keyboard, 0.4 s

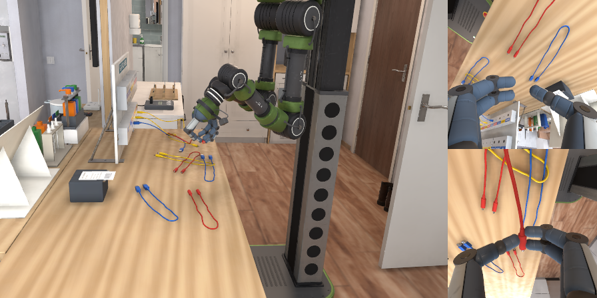R -61 500 1582, 4 98 -18, 97 1 22, 6, tips 0 -12 128, 12 11 130, -12 11 130. L -68 397 1294, -25 94 24, -69 0 -72, 20, tips 0 19 130, 12 -18 131, -12 -18 130. Base. Camera 1429, 1 31 95, 100 -5 0

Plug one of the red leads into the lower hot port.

R> d44 r9 s25 k1 q2 x6 thumb 0 -2 2 index 0 2 2
